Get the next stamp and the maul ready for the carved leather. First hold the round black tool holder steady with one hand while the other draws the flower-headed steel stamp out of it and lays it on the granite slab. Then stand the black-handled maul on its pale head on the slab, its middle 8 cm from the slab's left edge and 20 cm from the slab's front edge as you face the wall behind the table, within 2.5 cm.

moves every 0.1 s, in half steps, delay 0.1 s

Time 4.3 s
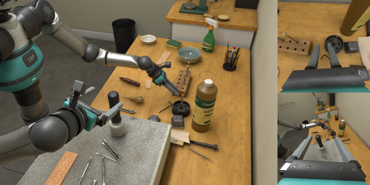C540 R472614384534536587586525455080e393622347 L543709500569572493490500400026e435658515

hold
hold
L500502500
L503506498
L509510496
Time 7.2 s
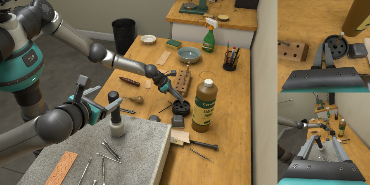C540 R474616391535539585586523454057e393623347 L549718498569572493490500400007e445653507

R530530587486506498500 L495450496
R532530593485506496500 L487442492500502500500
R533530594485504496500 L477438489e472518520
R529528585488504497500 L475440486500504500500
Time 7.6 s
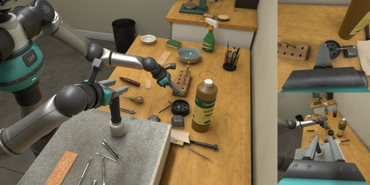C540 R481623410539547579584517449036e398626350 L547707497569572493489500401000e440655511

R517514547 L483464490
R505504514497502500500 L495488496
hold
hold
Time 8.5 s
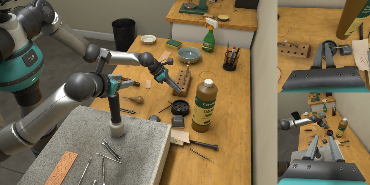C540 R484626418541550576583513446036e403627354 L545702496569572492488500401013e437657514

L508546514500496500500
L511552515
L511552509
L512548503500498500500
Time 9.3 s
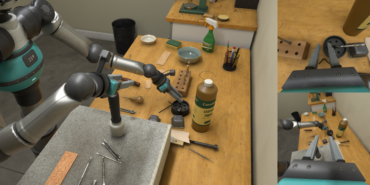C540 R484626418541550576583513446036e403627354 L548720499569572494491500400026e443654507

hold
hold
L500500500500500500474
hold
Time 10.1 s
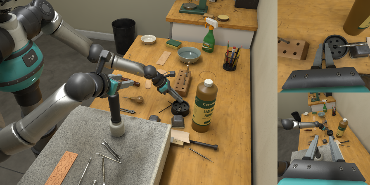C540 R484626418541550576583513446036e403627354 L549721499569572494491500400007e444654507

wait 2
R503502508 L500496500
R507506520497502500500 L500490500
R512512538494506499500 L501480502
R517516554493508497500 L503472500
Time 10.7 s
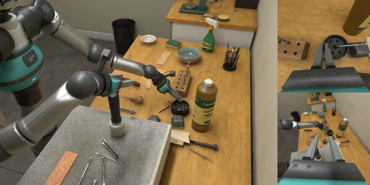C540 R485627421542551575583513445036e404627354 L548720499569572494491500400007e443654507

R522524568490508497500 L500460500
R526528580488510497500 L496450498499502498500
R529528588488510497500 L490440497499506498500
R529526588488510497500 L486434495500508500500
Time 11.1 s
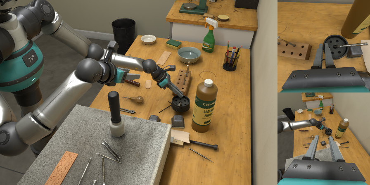C540 R490632437548556568579507439036e411628360 L548711499569572493490500400007e441655511

R527528582488512497500 L483426490498512501500
R525526576489512495500 L476422488498516501500
R521522566490508497500 L469418485500518500500e484498536
R516516553493506497500 L466416483499520498500
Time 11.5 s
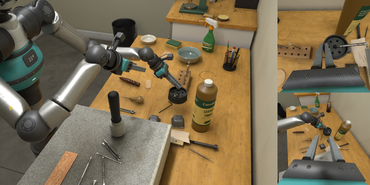C540 R496638454554560559574499433036e421629371 L543695497568572487481500402007e437656519

R513510535496506498500 L464416481499522498500
R508508524497504500500 L462416481500524500500
R505506514 L462416481500524500500
R502502506 L460418479498524501500
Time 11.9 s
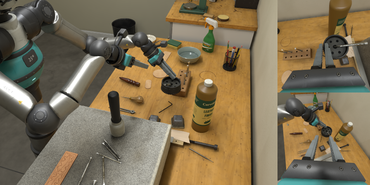C540 R498640461556561556572497431036e426629379 L535677493565572476465501406007e435653527

L460422479498524501500
R500500500 L463430482497524500500e505480521
L467442485499520498500
L472452485500516500500
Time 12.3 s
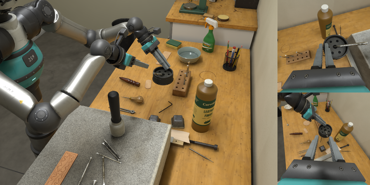C540 R498640462556561556572497431036e426629380 L527661489560572465449500414007e435649534

L480464490500512500500
L488476494498508501500
L492486496498506501500
L496490498
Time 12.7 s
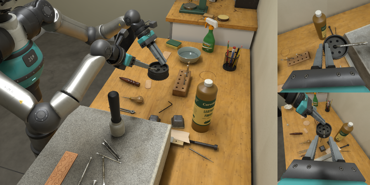C540 R498640462556561556572497431036e426629380 L523655486557572460443500418007e436646536

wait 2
L500500500
hold
R500500500499500498497
R501504502499500498496
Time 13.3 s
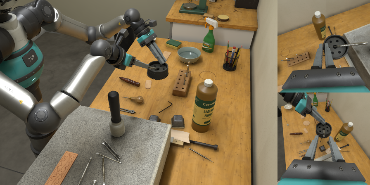C540 R498640462556561556572497431036e426629380 L522654486556572460442500419007e436645536

R504508505
R509512509500500500497
R513514511
R515518514500500500497
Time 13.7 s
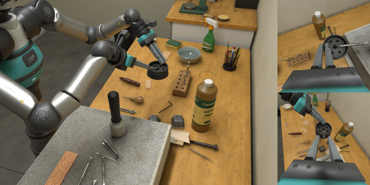C540 R500642463557561555572496431029e427630381 L522654486556572460442500419007e436645536

R516522516
R514518517
R512514513
R509510509
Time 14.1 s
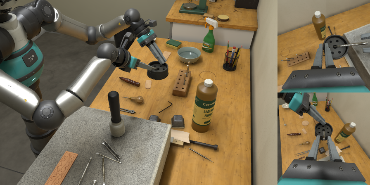C540 R503646466556561555572496431026e428631384 L522654486556572460442500419007e436646536

R505506504
hold
hold
R500500500500500500497
R500500500500500500496
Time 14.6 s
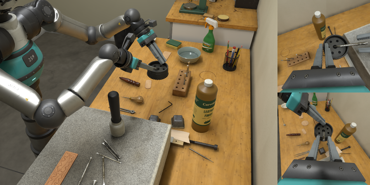C540 R504647467557561555572496431026e428631386 L522654486556572460442500419007e436646536

hold
R498500501500500500497
hold
R500500500500500500497
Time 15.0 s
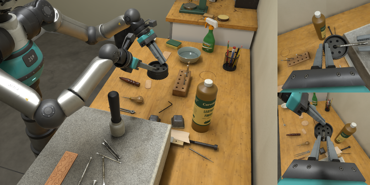C540 R504647467557561555572496431019e428631386 L522654486556572460442500419007e436646536

hold
R500500500500500500497
hold
R500500500500500500497
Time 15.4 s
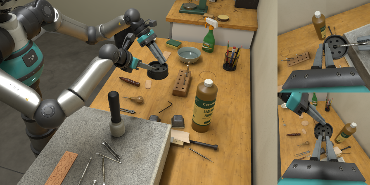C540 R504647467557561555572496431013e428631386 L522654486556572460442500419007e436646536

hold
R500500500500500500497
hold
hold
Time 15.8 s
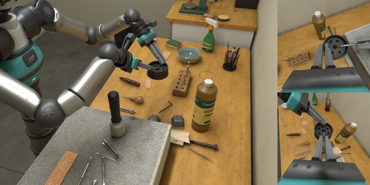C540 R504647467557561555572496431008e428631386 L522654486556572460442500419007e436646536

R500498500
R501496502
R504492505500498500500
R507484507
R511478512500498500500
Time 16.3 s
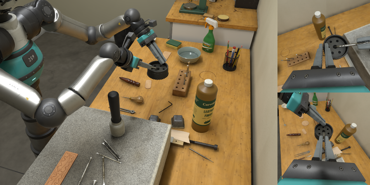C540 R505646468556562556573496431007e429631386 L523654486556572460442500418007e436645536

R516474516500496500500
R520474520503496500496
R525474524503496500497
R527476527
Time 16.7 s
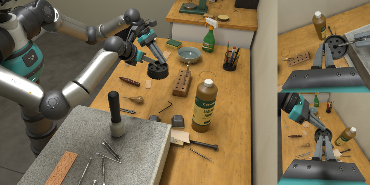C540 R508642471554562557574497433007e432627390 L523654487557572460442500418007e436645536

R529482531503498500500
R527488530
R523492525504498499500
R520496520
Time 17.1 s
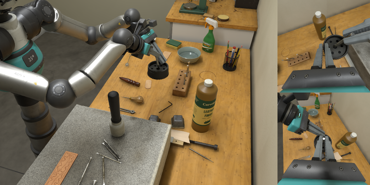C540 R514638477552563558575499434008e436622397 L523654487557572460442500418007e436645536

R515498514504500499500
R509500509
R505500504
hold
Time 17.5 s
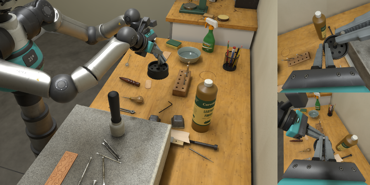C540 R516638480551562560576500435007e437620401 L523654487557572460442500418007e436645536

hold
R500500500 L498500497
R499500498
R498494497
R498484497
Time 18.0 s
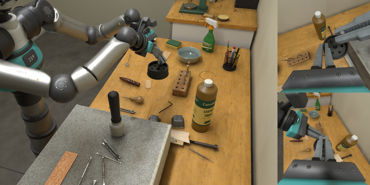C540 R516637480551562560576500435007e437620401 L523654486557572460442500418007e436646536

R498468497
R498454497
R495444489500500500500
R491448474
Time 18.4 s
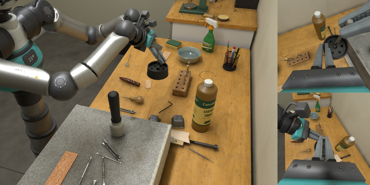C540 R515630479551562560576500435007e438617400 L522654486556572460442500419007e436646536

R485454452495502504500
R478466432495504506500
R470480411493504507500
R466494399491502509500
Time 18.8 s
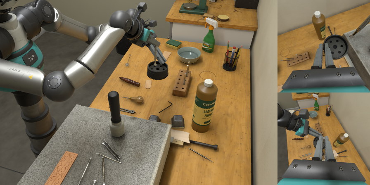C540 R511621467550565557575500433007e437612394 L522654486556572460442500419007e436646536

R464502392490502510500
R464512392490504510500e469506433
R463520394493504510500e464514437
R465528397493502510500e461514439
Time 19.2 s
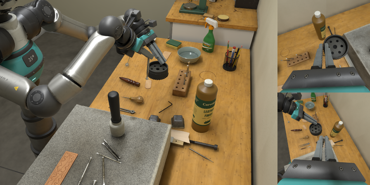C540 R504622444548572551573500431007e431612378 L522654486556572460442500419007e436646536

R465534397491502509500e458514442
R468542400490502510500
R468548400490504510500
R468552405491504509500
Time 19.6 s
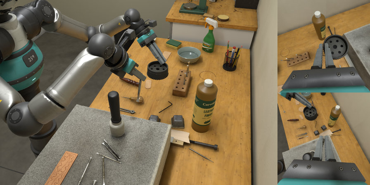C540 R497630422543578545571501430007e422616365 L522654486556572460442500419007e436646536

R467558406491502509500
R467562410493502507500
R470566413493502507500
R471570415491502509500
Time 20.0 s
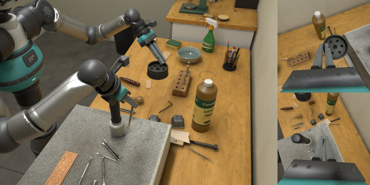C540 R490643402540583539570501428007e410620355 L522654486556572460442500419007e436646536

R472572417491504509500
R474574420493504507500
R477576428492502506500
R483572438492502506500
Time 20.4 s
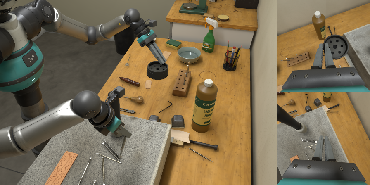C540 R484658385536587534568501427007e400623350 L522654486556572460442500419007e436646536

R494564460
R508554484497502502500
R523544508
R533536525498500501500
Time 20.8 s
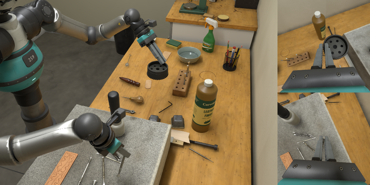C540 R484672378534589531567500426007e397627350 L522654486556572460442500419007e436646536

R537534535
R537538535
R535548531
R530554528
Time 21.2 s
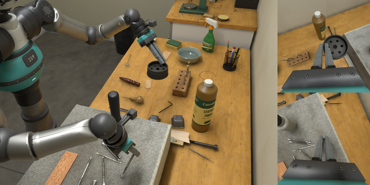C540 R492679385533589530568500426008e404630356 L522654486556572460442500419007e436646536

R522556521
R513552515
R510542510
R506532505
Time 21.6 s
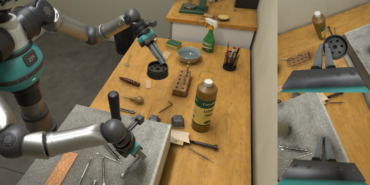C540 R496690389533589530567500426007e409634362 L522654486556572460442500419007e436646536

R502522503
R501514502502500499510
hold
hold
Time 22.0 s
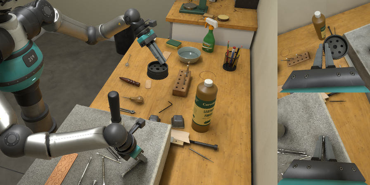C540 R497694389533589530567500426014e410635364 L522654486556572460442500419007e436646536

R501498502
hold
hold
R500492500 L504506502500498500500
R500482500 L511516505500494500500
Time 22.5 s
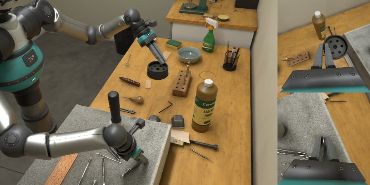C540 R497694390534589531567500426017e410636364 L523654486556572460442500418007e436646536

R497466502500498500500 L519530509500490500500
R490454507500496500540 L528544512500484500500
R478440514503492498540 L537560518500478500500
R466430522505486496540 L544572520500476500500
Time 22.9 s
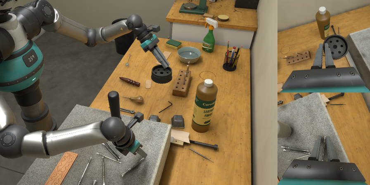C540 R495686391533589532569500428023e409633362 L528662489560572465450500413007e436647534

R451428531506480498540 L544580520499474498500e496528464
R439426539508476497539 L545584522499474498500
R433428541508474494500 L544586520500474500500
R432430542508472494500 L543584518500476500500
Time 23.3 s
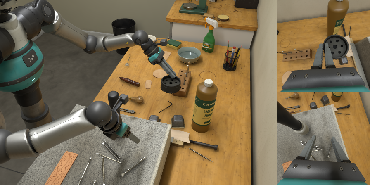C540 R484670398531586540579500439059e403630355 L537679493565572477467500406007e435653528

R436432541508472497500 L540586518500476500500
R441436538508476497500 L538588519500478500500
R453450531506480498500 L533582515500480500500
R464464521504486499500 L528576512500484500500
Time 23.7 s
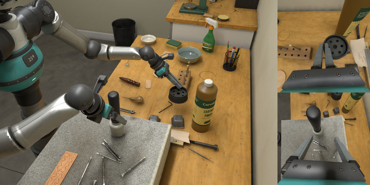C540 R471656406526583549589500454076e397626350 L546698497568572488483500401007e438655518

R479476515504490499500 L520566508502488499500
R489486508 L515552507502492499500
L507532503
L503518500
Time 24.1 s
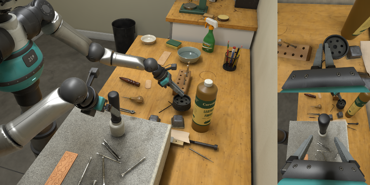C540 R466651409523582552592500460076e396625349 L550711499569572494491501400007e442654511

L500508500
hold
hold
R502504506500500500494 L498504501
R503508515 L498510501
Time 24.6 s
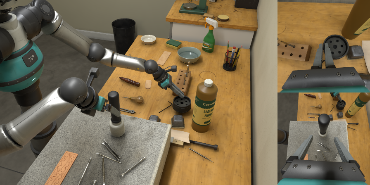C540 R467651409523582553592500460076e396625349 L550713499569572494491500400007e443654510

R508516529 L500520500
R514522539500500500490 L502526499
R519526548 L502528499
R520526552 L502524499
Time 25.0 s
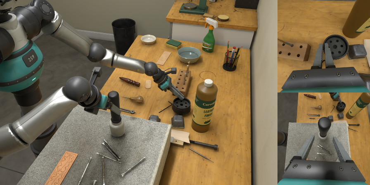C540 R468655414523582553592500460061e399627351 L550717499569572494491500400007e444653508

R518520546 L499518498
R513512535 L500508500
R508504521 L498502501
R507502513
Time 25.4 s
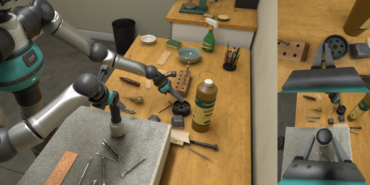C540 R472659424522582553592501460060e405630356 L550721499569572494491500400007e446652506

hold
R501500502
hold
R500500500500500500467 L500502500500498500517
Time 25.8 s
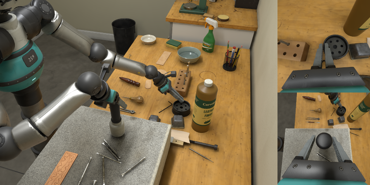C540 R473659425523582553592500460060e406630357 L550721499569572494491500400007e446652506

hold
hold
hold
hold
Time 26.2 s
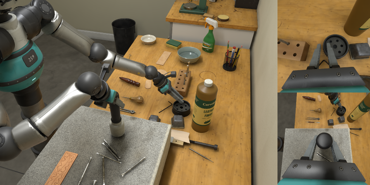C540 R473659425523582553592500460040e406630357 L550721499569572495492500400024e446652506

hold
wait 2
R499494498 L500494500
R500488500 L498488501
R496476505500502500500 L492478503
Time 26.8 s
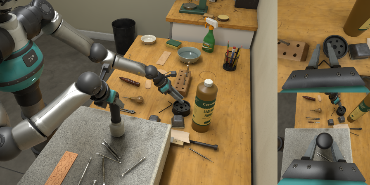C540 R473659425522582552592501460040e406630357 L550720499569572494492500400024e446652506

R491468511500504497500 L488466504
R481466518500510497500 L477454506
R475474523500514500500 L467444509e454526538
R472488530500516500500 L455440513e447524543
